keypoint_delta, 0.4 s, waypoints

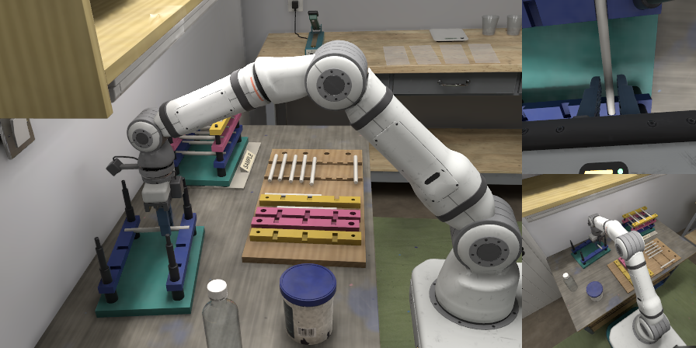R -239 638 940, 0 100 0, 1 0 100, 19. Base. Camera 706, -3 49 87, 100 6 0

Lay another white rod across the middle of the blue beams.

R501433500501500500501500500 B500500500
